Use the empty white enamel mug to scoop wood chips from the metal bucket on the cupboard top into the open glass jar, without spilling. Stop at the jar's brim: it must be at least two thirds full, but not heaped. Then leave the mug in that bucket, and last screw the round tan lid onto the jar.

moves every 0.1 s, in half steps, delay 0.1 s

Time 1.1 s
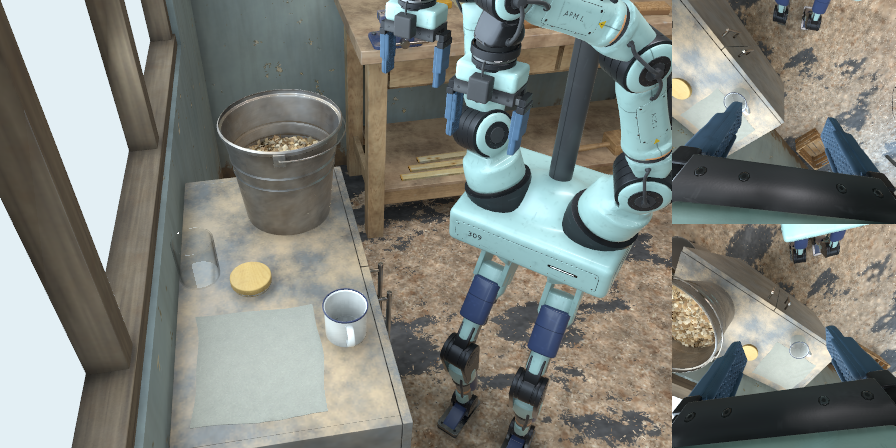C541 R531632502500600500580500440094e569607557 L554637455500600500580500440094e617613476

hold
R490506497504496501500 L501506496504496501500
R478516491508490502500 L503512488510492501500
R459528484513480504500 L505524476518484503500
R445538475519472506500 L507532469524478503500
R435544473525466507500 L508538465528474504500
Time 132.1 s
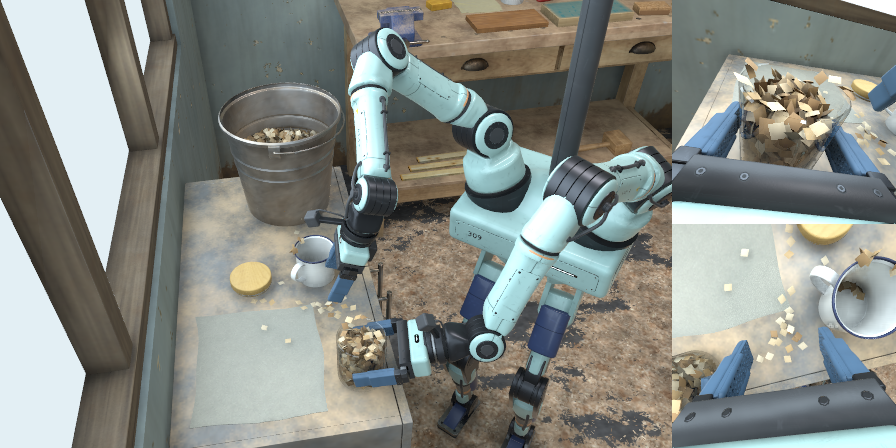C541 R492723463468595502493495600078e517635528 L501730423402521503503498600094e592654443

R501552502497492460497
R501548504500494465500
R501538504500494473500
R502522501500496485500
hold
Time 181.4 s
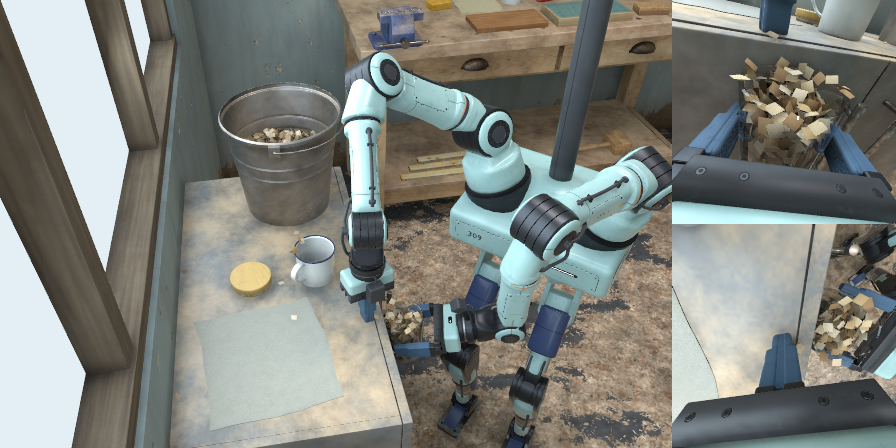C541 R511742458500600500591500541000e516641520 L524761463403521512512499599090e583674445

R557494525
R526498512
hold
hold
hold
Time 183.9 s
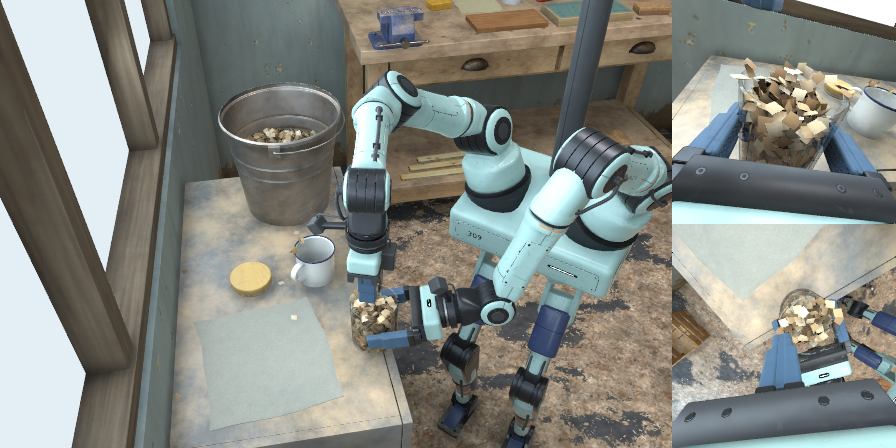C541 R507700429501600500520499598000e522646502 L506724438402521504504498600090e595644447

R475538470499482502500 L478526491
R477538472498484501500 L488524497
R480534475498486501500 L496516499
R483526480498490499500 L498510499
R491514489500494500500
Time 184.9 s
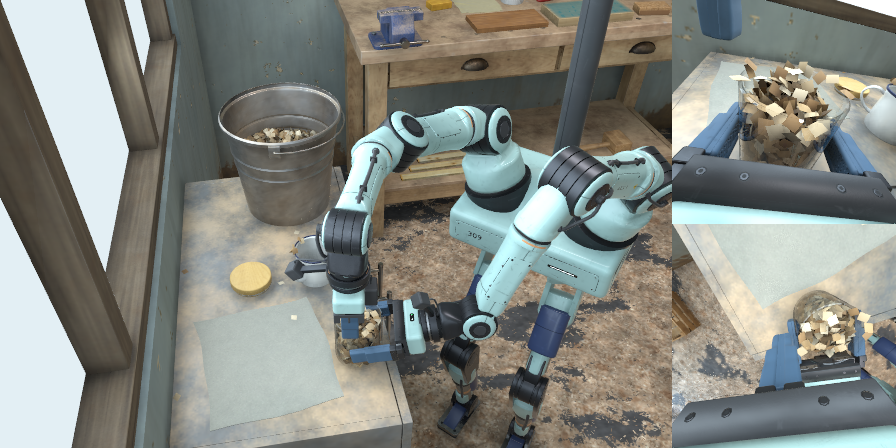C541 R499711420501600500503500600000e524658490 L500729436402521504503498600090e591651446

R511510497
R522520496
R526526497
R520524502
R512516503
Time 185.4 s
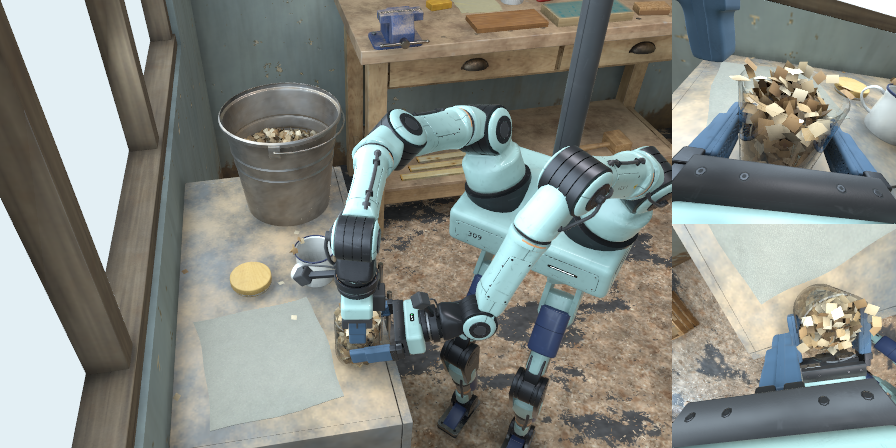C541 R503714420500600500503500600000e524658491 L500729436402521504503498600090e591651446

R506508508
R502500515
R501500525
R501500534
R501498538
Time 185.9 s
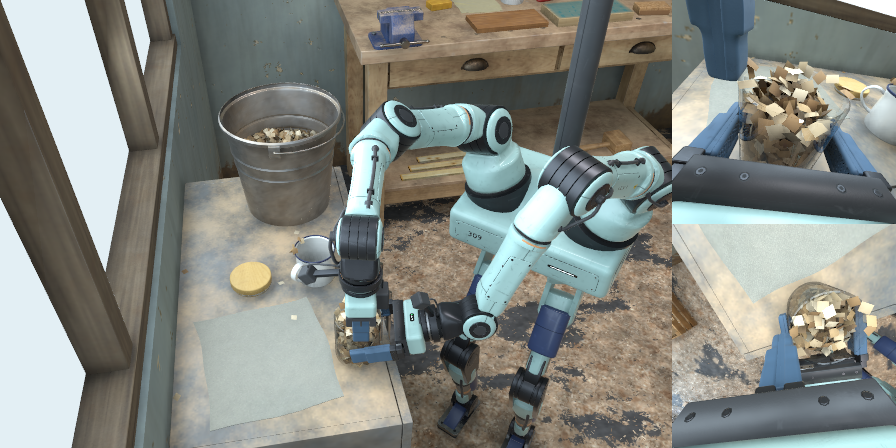C541 R504716424500600500503500600000e520654497 L500729436402521504503498600090e591651446

R499486548
R497476562e479462565
R494474584
R493484600 L500502500
R494496598
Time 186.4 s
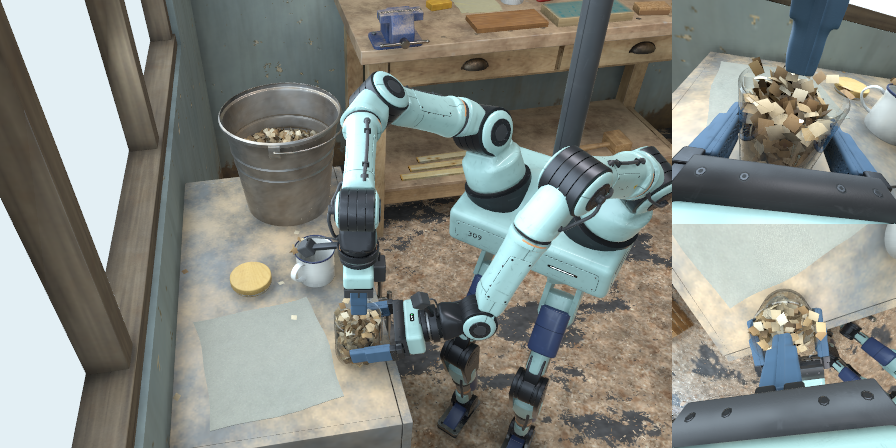C541 R503712440500600500503500600000e516644513 L500729436402521504503498600090e591651446

R497504582
R500506550
hold
hold
hold
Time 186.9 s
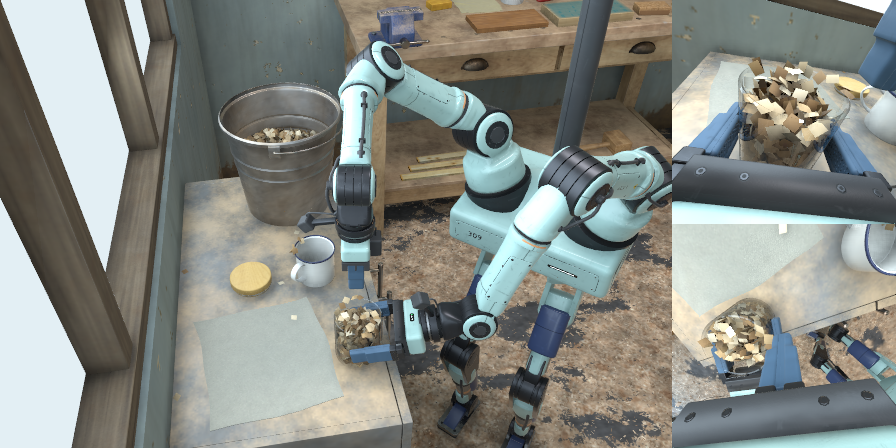C541 R503712451500600500503500600000e516639523 L500729436402521504504498600090e591651446

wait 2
R499512504
R498520508
R496522505
R497512495
R497504482
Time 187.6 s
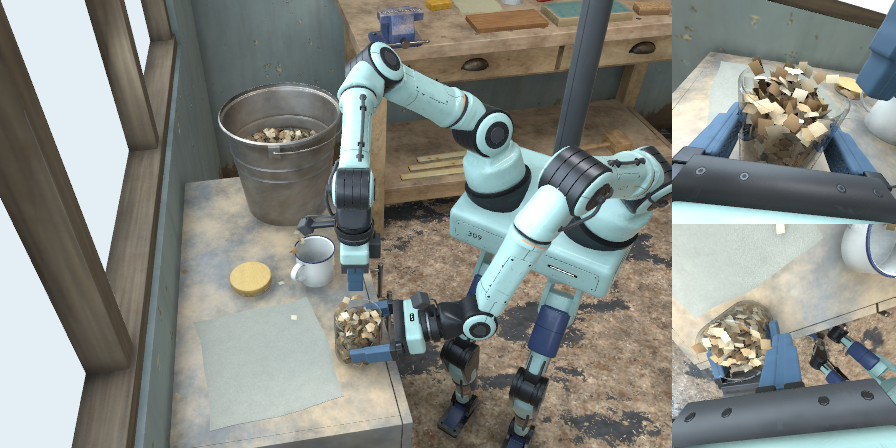C541 R503715452500600500503500600000e515640523 L500729436402521504504498600090e591651446

R494500471
R491500460
R488498455
R481490457
R473480465
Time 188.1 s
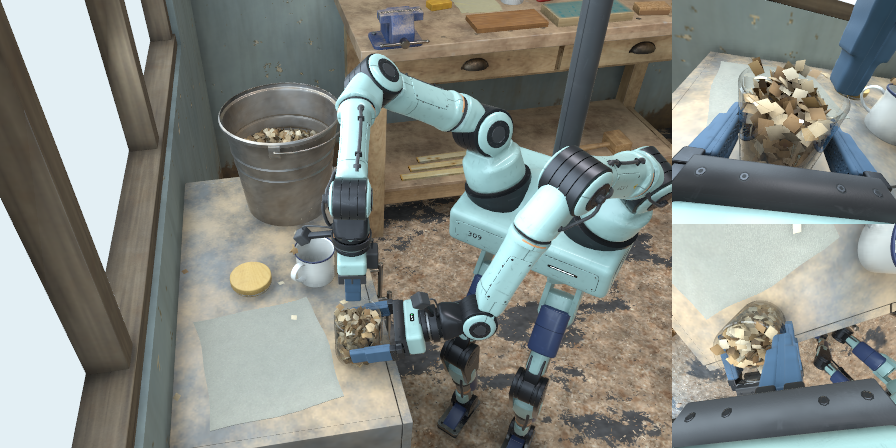C541 R501715445501600500503500600000e515644517 L500729436402521504503498600090e591651446

R453480469
R438488471
R440508476
R459520482
R482522491
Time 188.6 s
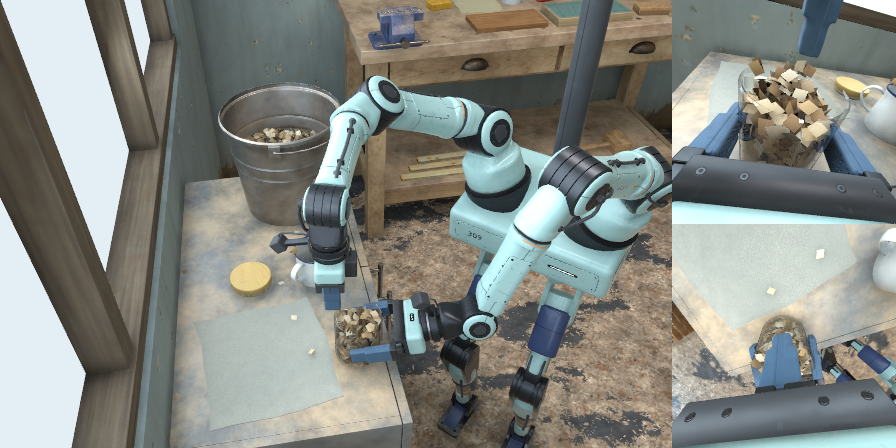C541 R490713438501600500503500600000e515652507 L500729436402521504503498600090e591651446

R499514496
R519506499
R534502499
R546500499
R551500498
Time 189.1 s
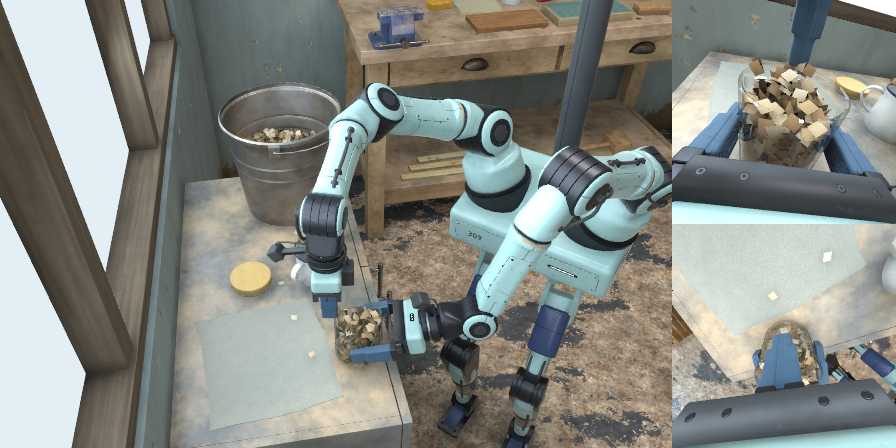C541 R491716437500600500503500600000e515652507 L500729436402521504503498600090e591651446

R544506498
R535512502e497496510
R526518505
R524518509
R521512513
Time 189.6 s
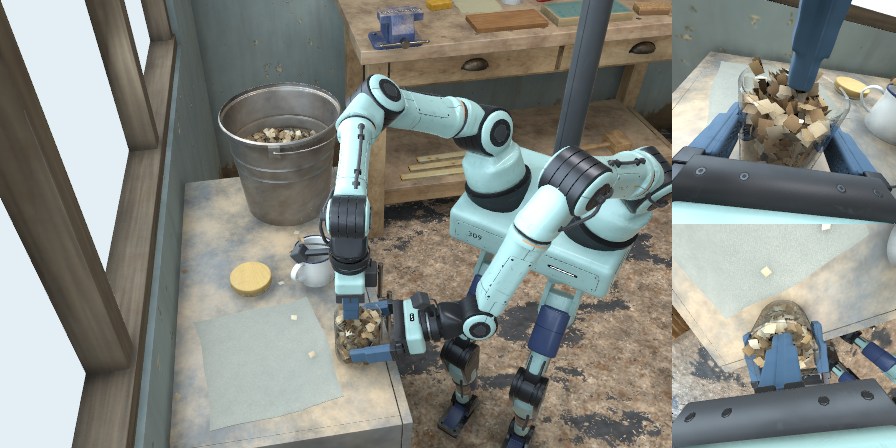C541 R501718437500600500503500600000e515649510 L500729436402521504503498600090e591651446

R517500511
R506478500
R498458479
R485454444
R476468418
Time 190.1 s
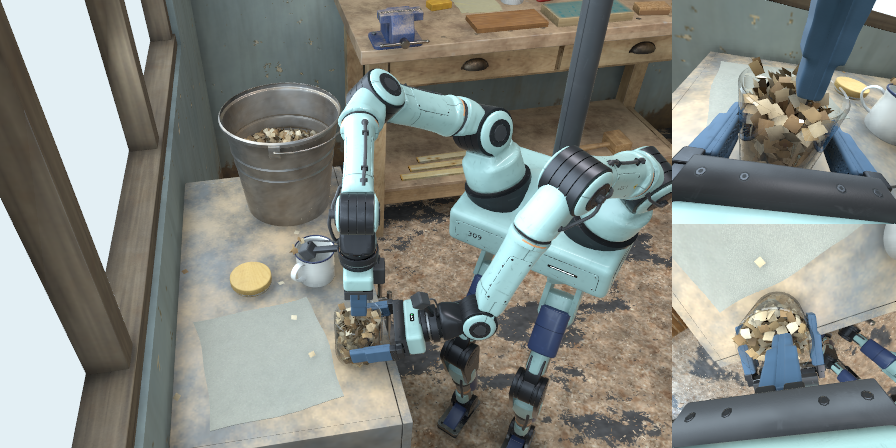C541 R503714436500600500503500600000e517648508 L500729436402521504503498600090e591651446

R477492414
R483508430
R490522457
R495526480
R499520498
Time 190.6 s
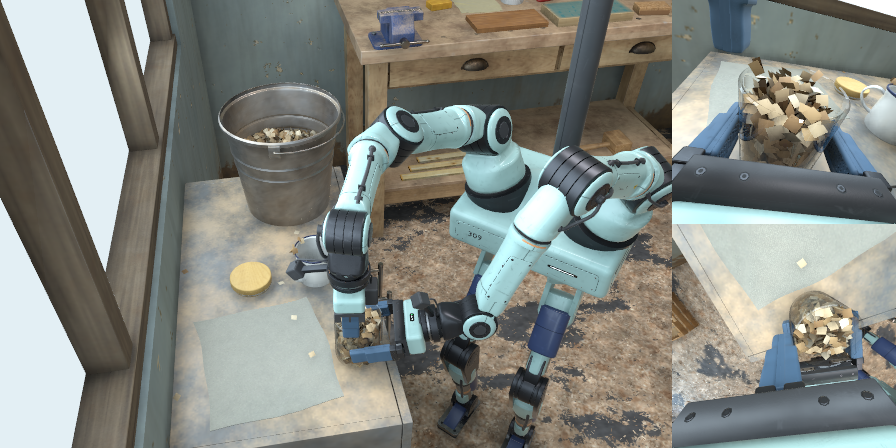C541 R500713422501600500503500600000e523658492 L500729436402521504503498600090e591651446

R499510510
R498502527
R503500540
R507500548
R510498551
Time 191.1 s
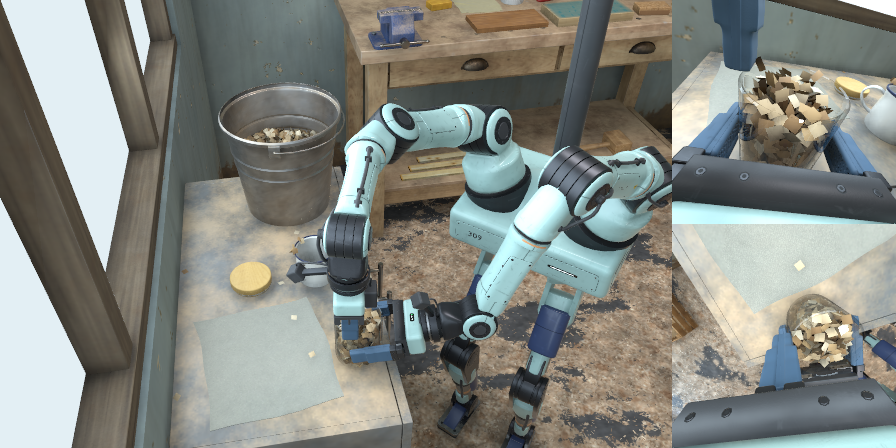C541 R500716426500600500503500600000e519654499 L500729436402521504503498600090e591651446

R511488549
R510478551
R511470568e489452572
R509470584
R506478566
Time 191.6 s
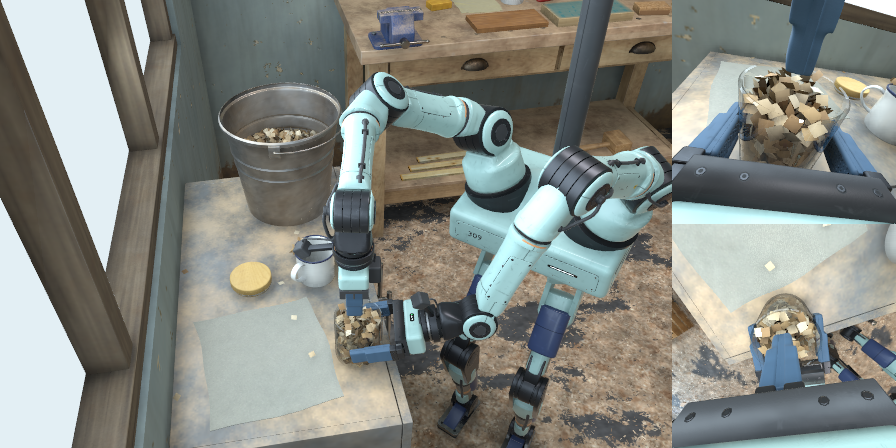C541 R502712439500600500503500600000e516644515 L500729436402521504504498600090e591651446

R502490534
hold
hold
hold
R494490519502500509510
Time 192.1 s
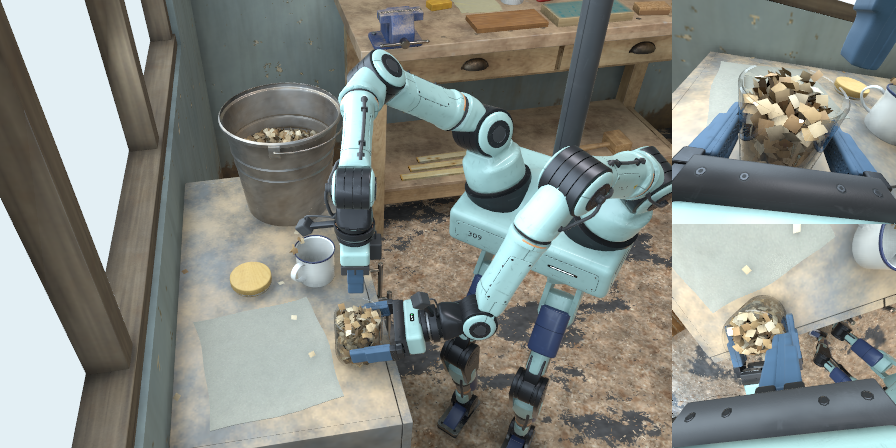C541 R503710446500600500503500600000e516641519 L500729436402521504503498600090e591651446

R488478540503502520526
R480464567504504530500
R478460583504504537514
R482468584505504541500
R488484578506504543512
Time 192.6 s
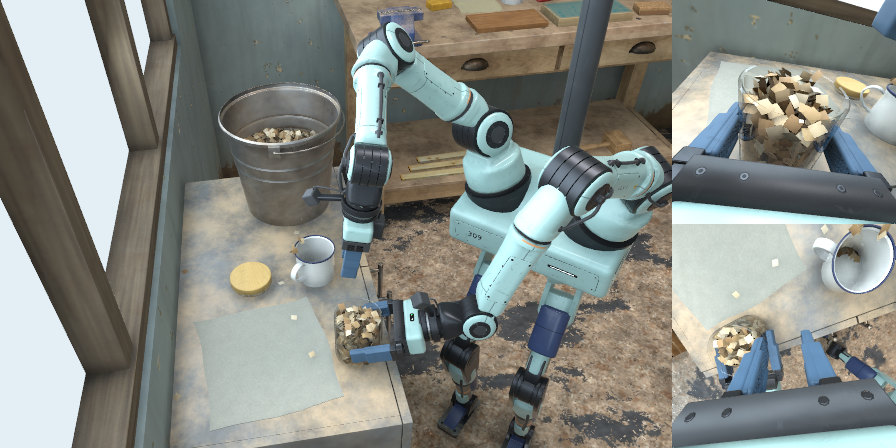C541 R499703460477597502506499600040e524628530 L500729436402521504504498600090e591651446

R493502565506504543500
R498514558506504543512
R500522550506504543500
R501528546505506545511
R500532544506506543500
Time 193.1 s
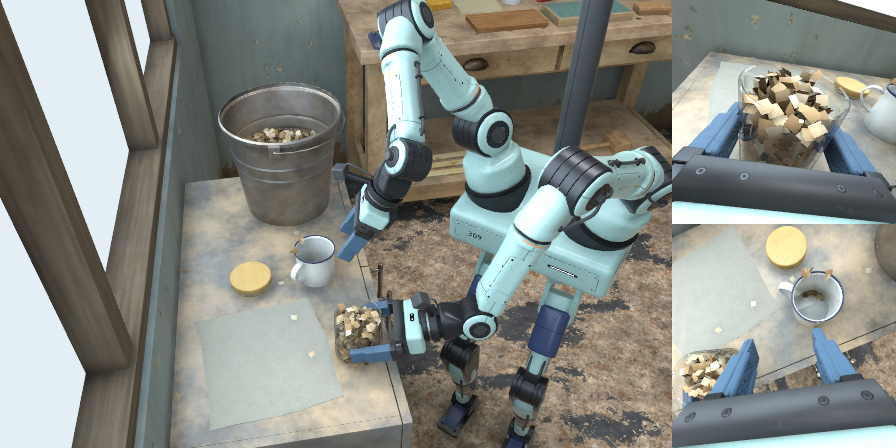C541 R498706474445583508510497599075e532621534 L500729436402521504504498600090e591651446

R498536541506506543509
R496538536506504543500
R492540533505504545508e461546449
R492542529505504545500e453560438
R490544526504504543500
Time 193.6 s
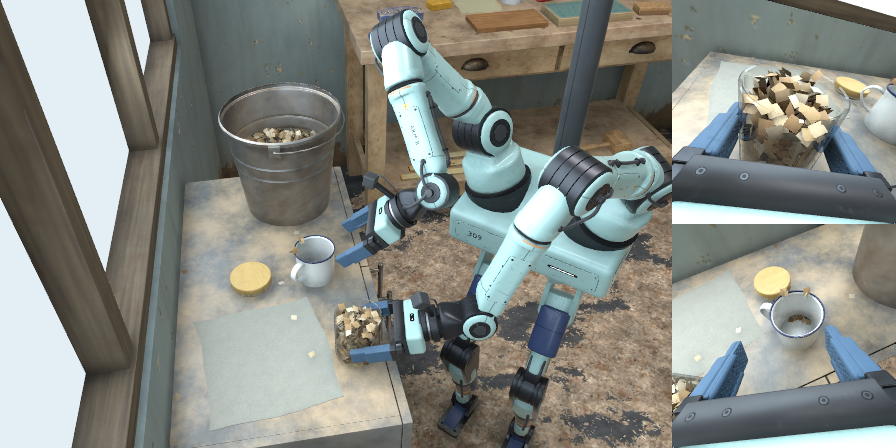C541 R497714481422561513514497599092e527625528 L500729436402521504504498600090e591651446

R490544520504504543500
R491544516504504543500e472580411
R493538510505504539500e490570414
R494528507504502530500e504550428
R497516503501502517500e507528456
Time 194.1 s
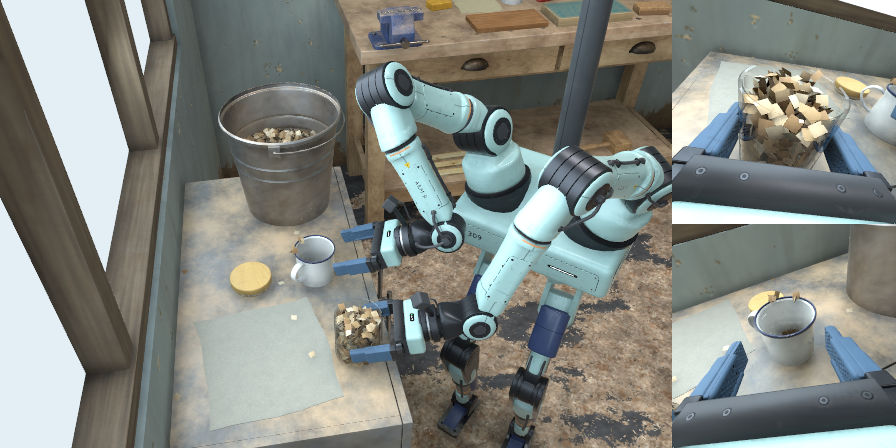C541 R495724485406531517518500598092e520644506 L500729436402521504503498600090e591651446

hold
hold
hold
R491504504
R477510506502500501500e504498501
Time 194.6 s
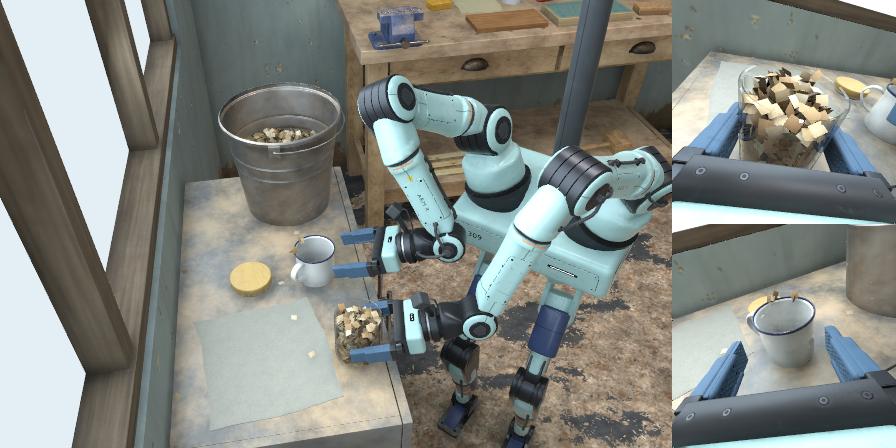C541 R495725486406528518518500598092e520646504 L500729436402521504503498600090e591651446

R464516508e504496501
R458518508e499500502
R455516510500502500500
R455516510
R462514508
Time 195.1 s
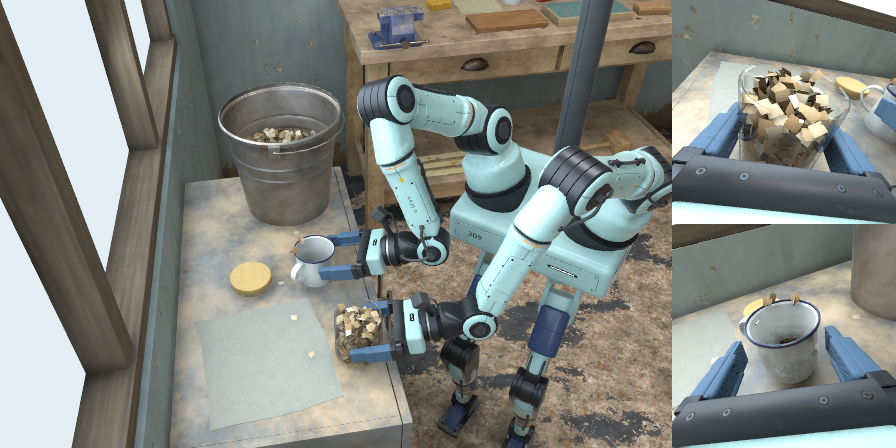C541 R485728488406527519519500598092e520646505 L500729436402521504503498600090e591651446

R469510507
R477508506
R482504503
R489502501
hold
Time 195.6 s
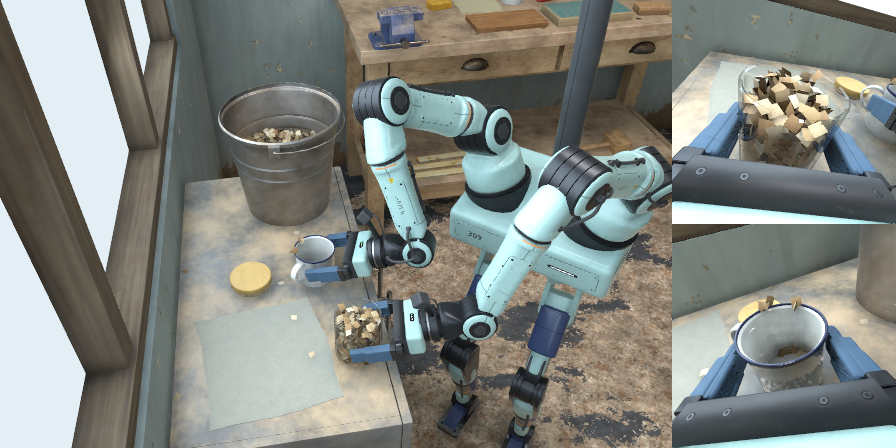C541 R480730489406527519519500598092e518647507 L500729436402521504503498600090e591651446

hold
hold
R500500500501500498460
R500500500501500498460
R500500500500500500460
R500502500500500500490
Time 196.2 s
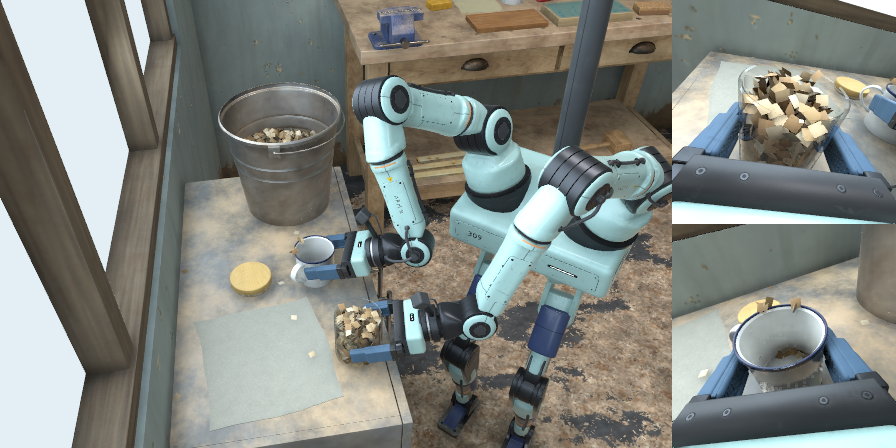C541 R480730489406528519519499598081e518647507 L500729436402521504503498600090e591651446

R500494500500500500490
R500484500500500500490
R501464498
R501446498
R501420498
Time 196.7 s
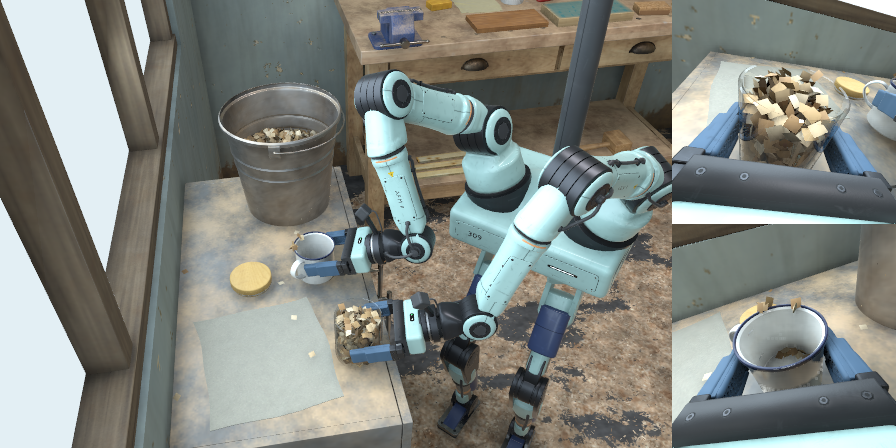C541 R480725489406528519519499598081e520642509 L500729436402521504503498600090e591651446

R503398497
R505380497
R506372500
R505370506
R499370512
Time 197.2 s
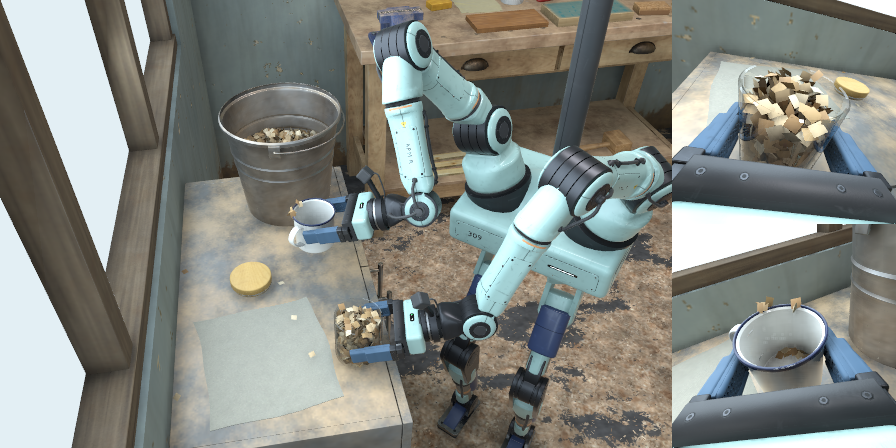C541 R481701489406528519519499598081e528627521 L500729436402521504504498600090e591651446

R494372521
R490376528499502498500
R487380538495504494500
R482384547494504492500
R477396564492506491500
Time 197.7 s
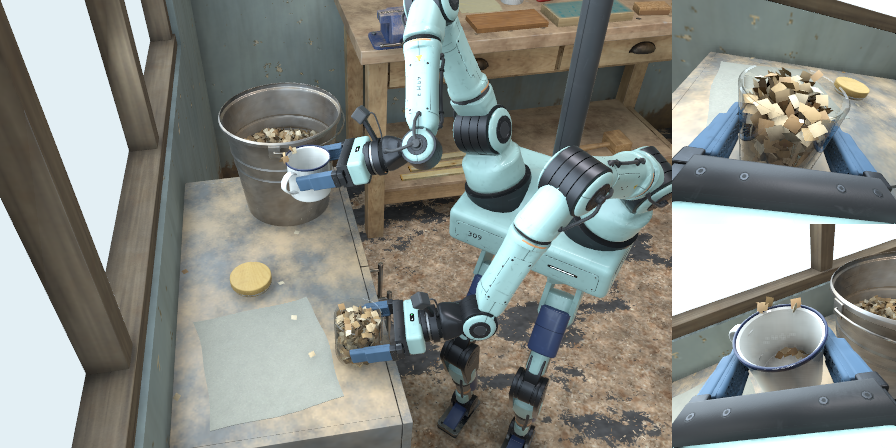C541 R479670496407531520521501598081e547612547 L500729436402521504504498600090e591651446

R469416583491508489500
R462440599489510486500
R457462610488510484500
R457480617487510480500
R456494621484512477500
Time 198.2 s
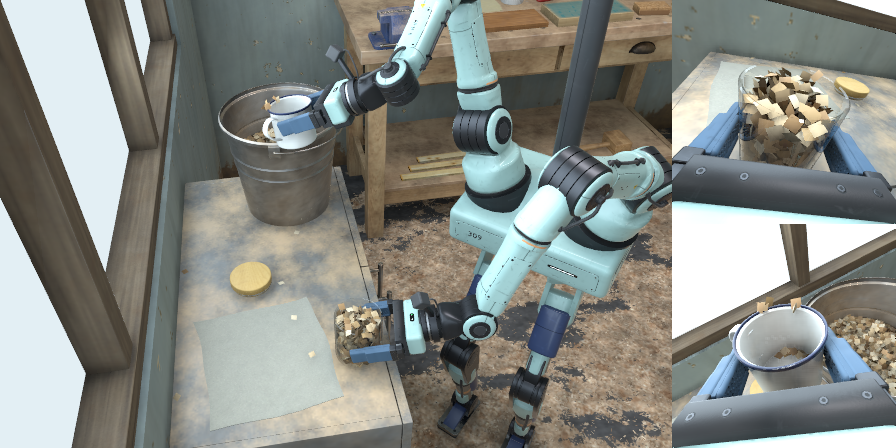C541 R470656519413544523528506596081e562610565 L500729436402521504504498600090e591651446

R461500612481516473500
R469504597479518471500
R480504575478518469500
R487504559478518469500
R493506544479520467500
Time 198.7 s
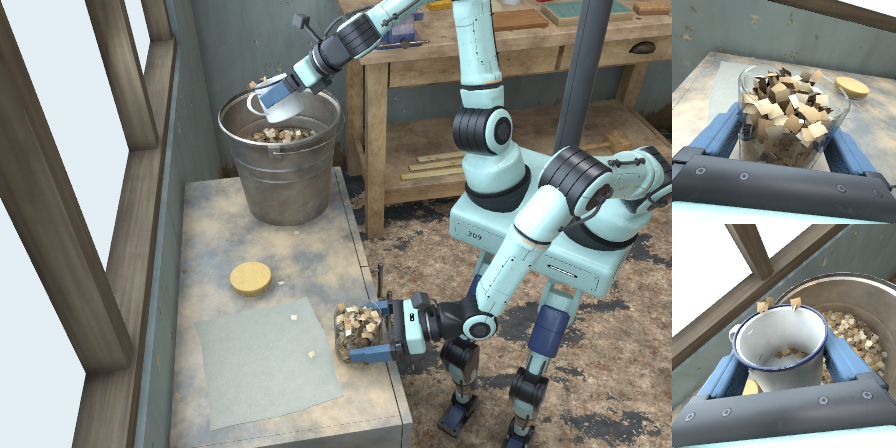C541 R464657539428565524541512590081e565610570 L500729436402521504504498600090e591651446

R497510532479520467500
R500512527477520466500
R501514523477518466500
R503516520477518466500
R504518516479518467500
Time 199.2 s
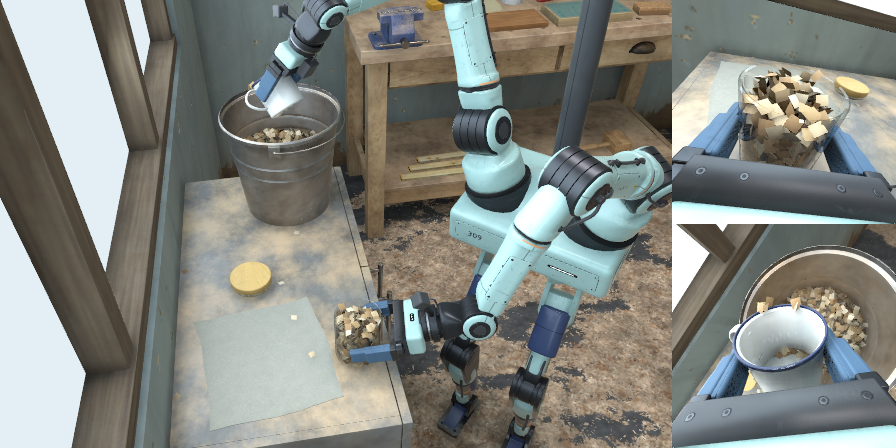C541 R463660546452585520558514580081e560611568 L500729436402521504504498600090e591651446

R504522514479520467500
R505526512478520469500
R504532507476520468500
R505536504477520466500
R506538500477518466500
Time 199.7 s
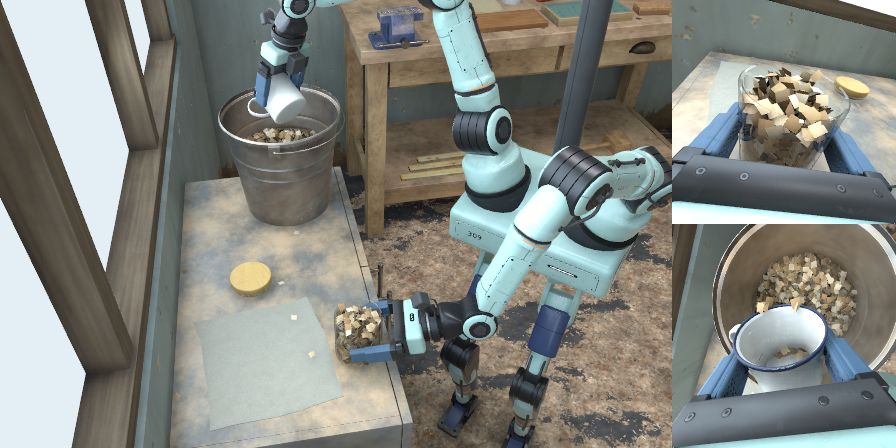C541 R464666549479597508573510568081e551612561 L500730436402521504504498600090e591651446

R507538498479518467500
R507536496479518471500
R507530498483516474500
R504520499488510484500
R502508501494504492500
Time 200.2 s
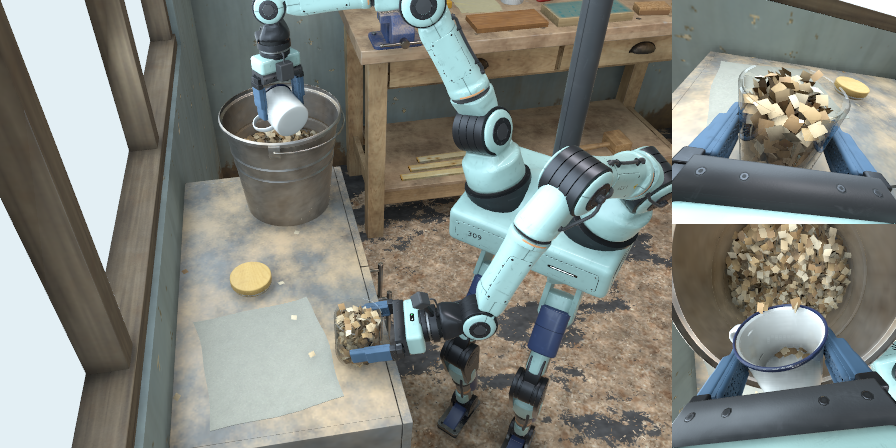C541 R466674548503600493583501556081e540615552 L500730436402521504504498600090e591651446

R501502498
hold
hold
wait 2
R500520500
R502546501
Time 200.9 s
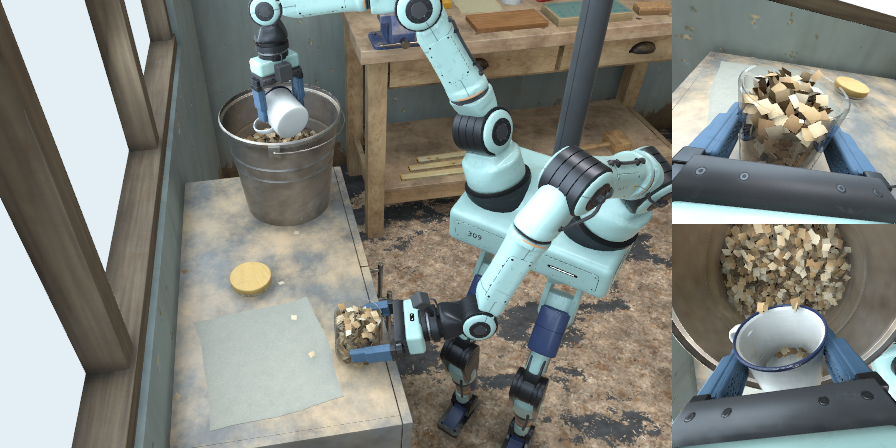C541 R466675548505600492583500555081e538616550 L500730436402521504504498600090e591651446

R502578501499500498500
R500596500
R500606500
R500604500
R502584501
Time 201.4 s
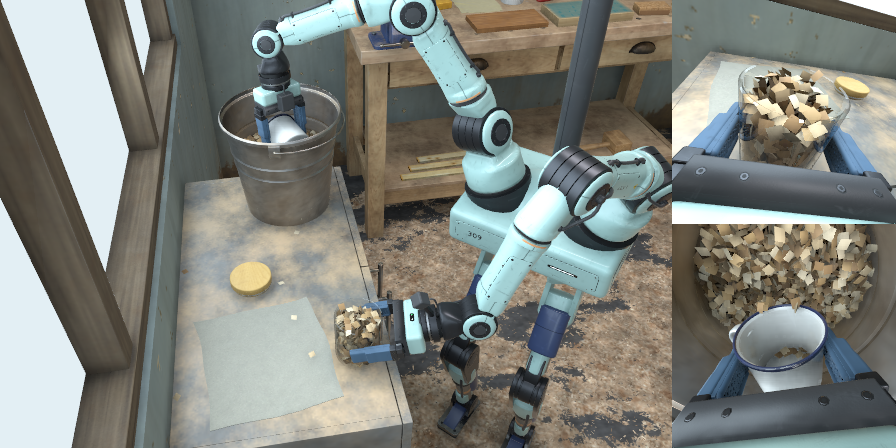C541 R466697548506599491583500555081e534618548 L500730436402521504504498600090e591651446

R500564500
R500548500
R500544500
R501538498
R500530500500500500513
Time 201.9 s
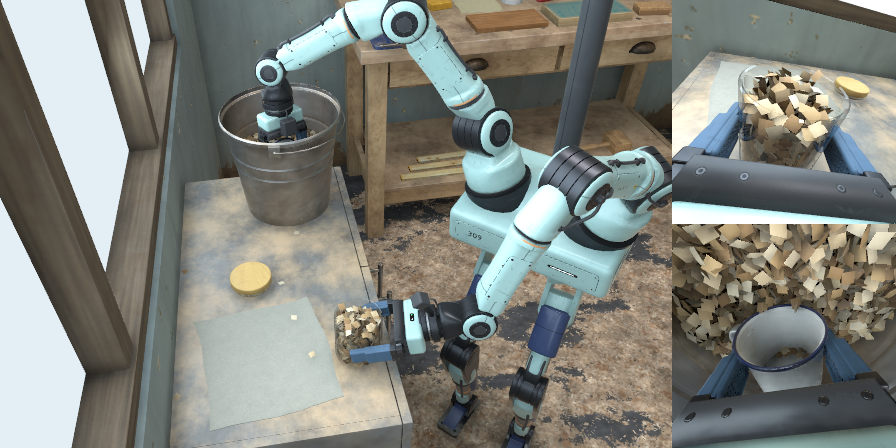C541 R466710548506599491583500555081e531621546 L500730436402521504504498600090e591651446

R500518500
hold
hold
R500500500
hold
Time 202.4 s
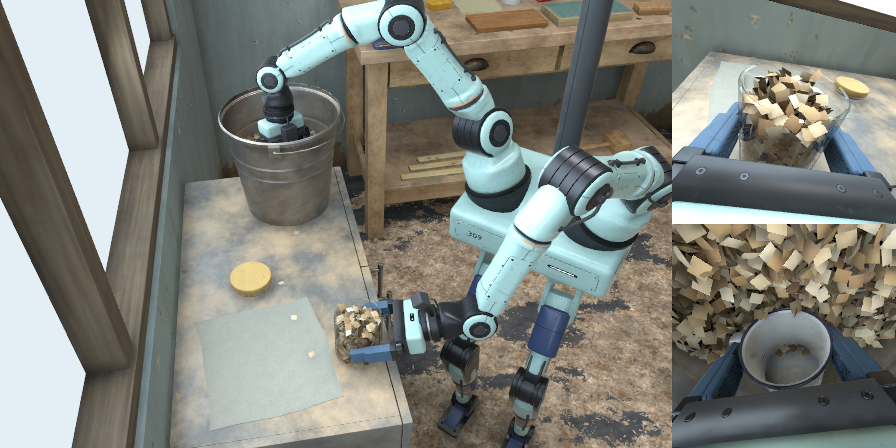C541 R466712548506599491583500555094e530621545 L500730436402521504504498600090e591651446

hold
hold
hold
hold
R500482500
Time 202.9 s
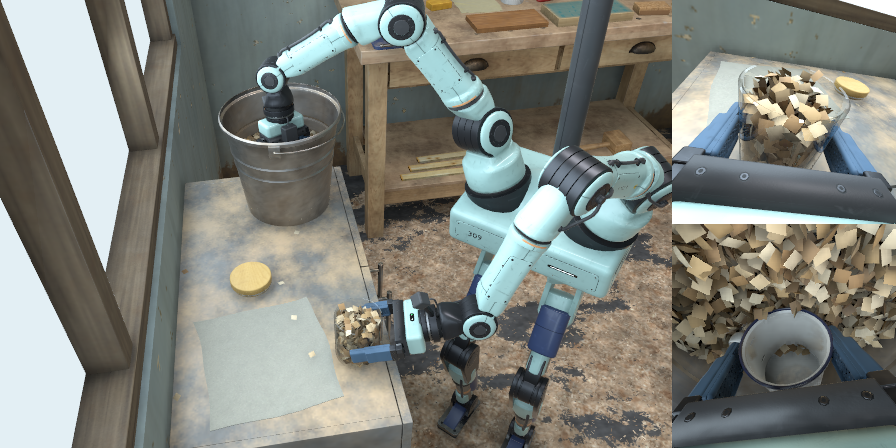C541 R466712548506599491583500555094e530621545 L500730436402521504504498600090e591651446

R500462500
R498436499
R500420500
R498404499500498500500
R499392498
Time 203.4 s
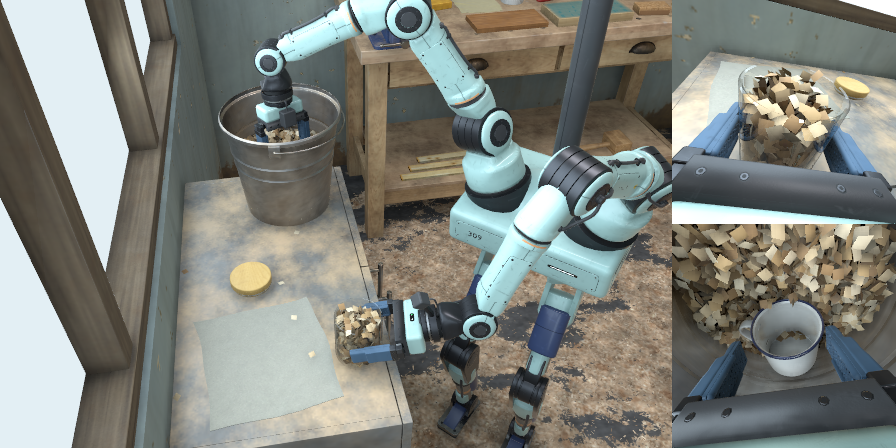C541 R466700548506599491583500555094e533619547 L500729436402521504503498600090e591651446

R499384496500494500500
R501382488500490500500
R501390467502482501500
R501406440501476502500
R501432411501472502500
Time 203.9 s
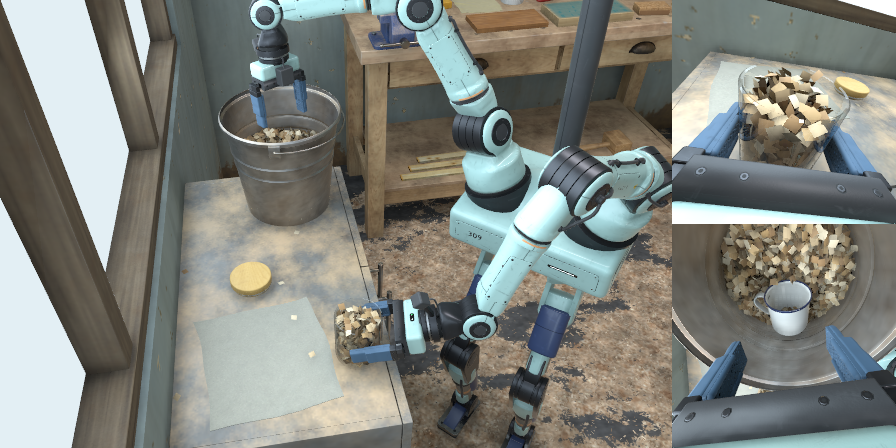C541 R466674545505600492579500562094e538616550 L500729436402521504503498600090e591651446

R501458390501470502500
R500482379504470501500
R497498376503468503500
R494514377501468502500
R492528379501468502500
